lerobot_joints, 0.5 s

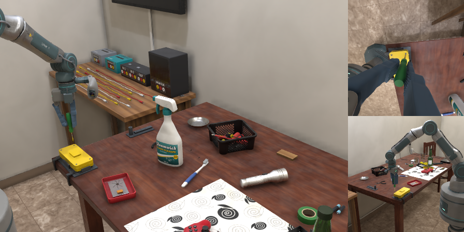R joints 20 33 98 -2 54 141, 539 -191 139, -10 0 -100, 35 -94 -4, 17. Torso joints 108. Base. Camera -763 -755 780, 90 11 -42, 9 -99 -5
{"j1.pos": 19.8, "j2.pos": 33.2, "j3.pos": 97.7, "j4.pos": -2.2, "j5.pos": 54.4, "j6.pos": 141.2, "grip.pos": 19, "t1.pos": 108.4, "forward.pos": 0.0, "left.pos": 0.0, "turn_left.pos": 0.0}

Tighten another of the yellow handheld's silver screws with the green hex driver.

{"j1.pos": 18.8, "j2.pos": 31.5, "j3.pos": 99.1, "j4.pos": -4.4, "j5.pos": 53.9, "j6.pos": 122.4, "grip.pos": 0, "t1.pos": 108.4, "forward.pos": 0.0, "left.pos": 0.1, "turn_left.pos": 0.0}
